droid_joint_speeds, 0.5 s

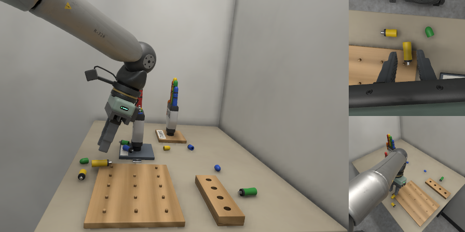R joints 46 64 67 95 -55 85 26, 519 -57 70, -33 -6 -94, -18 98 0, 31. Torso joints 498. Base. Camera 577 -678 281, 17 96 -20, 98 -15 10

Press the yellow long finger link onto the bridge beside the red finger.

[0.00, 0.03, -0.04, 0.04, -0.03, -0.07, 0.02, 0.72, 0.000, 0.000, 0.000, 0.000]
